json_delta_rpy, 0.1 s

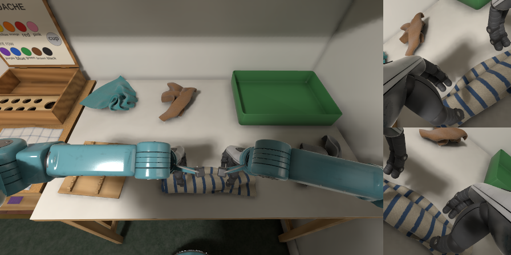R 375 -107 69, -19 16 -97, 98 1 -19, 49, tips 15 15 124, 21 79 125, 4 79 125. L 375 29 69, -19 -16 -97, -98 -1 19, 47, tips 15 -16 124, 21 -78 126, 4 -78 125. Base. Head 0 52. Camera 137 0 595, 62 0 -78, 0 -100 0

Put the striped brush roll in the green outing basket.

{"right": {"position": {"x": -1.5, "y": 0.0, "z": -0.9}, "rotation": {"roll": 0.0, "pitch": -1.9, "yaw": 0.0}, "grip": 0.58, "thumb": {"thumb_x": 0.0, "thumb_y": -1.3, "thumb_z": 0.0}, "index": {"index_x": 0.0, "index_y": 0.9, "index_z": 0.0}, "middle": {"middle_x": 0.0, "middle_y": 0.9, "middle_z": 0.0}}, "left": {"position": {"x": -1.7, "y": 0.1, "z": -1.2}, "rotation": {"roll": 0.0, "pitch": -1.9, "yaw": 0.0}, "grip": 0.56, "thumb": {"thumb_x": 0.0, "thumb_y": 1.5, "thumb_z": 0.0}, "index": {"index_x": 0.0, "index_y": -1.3, "index_z": 0.0}, "middle": {"middle_x": 0.0, "middle_y": -0.9, "middle_z": 0.0}}}
